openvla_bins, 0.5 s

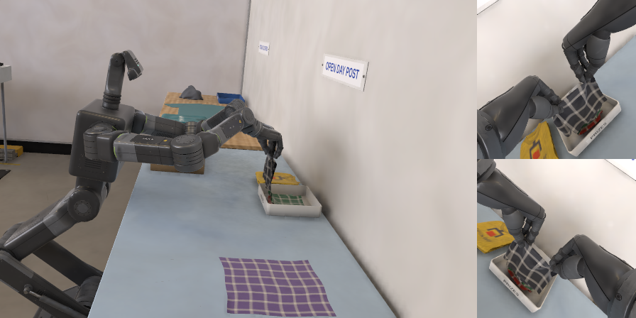R 132 -20 1706, 17 86 49, 89 -35 30, 0, tips 13 42 124, 21 50 125, 3 51 127, -13 47 122, -27 49 109. L 123 -35 1797, 21 97 10, -95 18 26, 0, tips 14 -38 126, 20 -53 126, 3 -51 127, -13 -47 122, -28 -49 110. Base. Camera 674, 10 -96 -28

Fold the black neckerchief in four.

81 137 126 126 126 137 0 128 128 128 128 128 128 128 128 128 128 128 128 128 128 128 82 138 126 127 125 137 0 128 128 128 128 128 128 128 128 128 128 128 128 128 128 128 128 128 128
